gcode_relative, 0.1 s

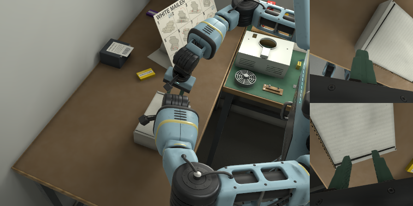R 499 -78 126, 17 -6 -98, 98 -4 17, 38. L 463 140 148, 18 -11 -98, 30 -94 16, 0. Base. Camera 277 697 1015, 24 -60 -76, -93 -38 1

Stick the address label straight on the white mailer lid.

T1 G91 G1 X18.1 Y-21.3 Z4.1 A-1.3 B-3.4 C-0.7 S37.7
T2 G91 G1 X0.0 Y0.0 Z0.0 A0.0 B0.0 C0.0 S0.3
